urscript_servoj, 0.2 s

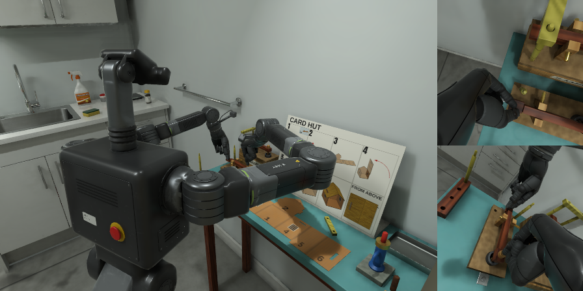R joints 92 37 -84 86 92 -55 -10, 574 -89 85, 1 2 -100, 54 84 2, 0, tips 21 44 80, 18 45 124, 6 44 74, -10 40 66, -22 39 60. L joints 85 12 -65 52 72 -85 63, 629 41 61, -40 -46 -79, -80 -24 55, 0, tips 15 -35 125, 18 -47 122, 6 -44 75, -10 -40 66, -21 -39 59. Torso joints 210. Base. Camera -357 -505 623, 78 47 -41, 50 -87 -5
servoj([1.6101, 0.6449, -1.4676, 1.5064, 1.6139, -0.9613, -0.1797]) # right
rq_move(255) # right
set_thumb([0.021, 0.044, 0.080]) # right
set_index([0.018, 0.045, 0.124]) # right
set_middle([0.006, 0.044, 0.074]) # right
set_ring([-0.010, 0.040, 0.066]) # right
set_little([-0.022, 0.039, 0.060]) # right
servoj([1.4832, 0.2142, -1.1351, 0.9036, 1.2556, -1.4750, 1.0961]) # left
rq_move(255) # left
set_thumb([0.015, -0.035, 0.125]) # left
set_index([0.018, -0.047, 0.122]) # left
set_middle([0.006, -0.044, 0.075]) # left
set_ring([-0.010, -0.040, 0.066]) # left
set_little([-0.021, -0.039, 0.059]) # left
set_torso([0.210])
set_base([0.000, 0.000, 0.0000])

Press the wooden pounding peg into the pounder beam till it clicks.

servoj([1.5957, 0.6423, -1.4806, 1.5016, 1.6055, -0.9583, -0.1849]) # right
set_index([0.015, 0.061, 0.127]) # right
set_ring([-0.010, 0.040, 0.067]) # right
set_little([-0.022, 0.038, 0.061]) # right
servoj([1.5114, 0.2216, -1.1617, 0.9258, 1.2846, -1.4962, 1.1223]) # left
rq_move(221) # left
set_thumb([0.015, -0.037, 0.125]) # left
set_index([0.011, -0.089, 0.127]) # left
set_middle([0.006, -0.044, 0.074]) # left
set_torso([0.209])
set_base([0.000, 0.000, 0.0004])
